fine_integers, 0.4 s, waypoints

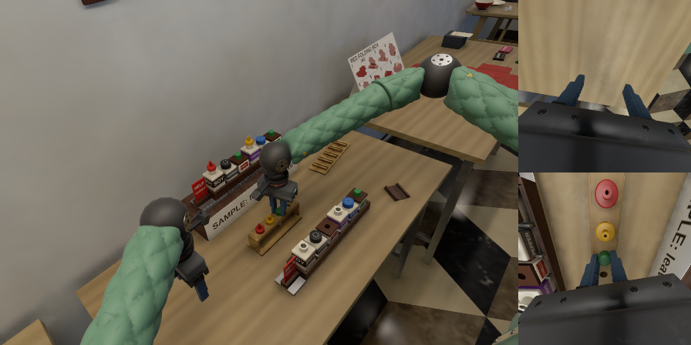R 759 112 81, 0 0 -100, 91 41 0, 20. L 642 455 183, 0 0 -100, -99 -16 0, 70. Camera 216 522 807, 64 -42 -64, -60 -79 -9
75880,11183,8132,17004,26376,43,2007,64231,45501,18315,-23964,20303,43,6995

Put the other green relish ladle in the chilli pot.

75838,11178,12092,17009,26374,53,1413,64225,45497,18324,-23956,20313,57,6995
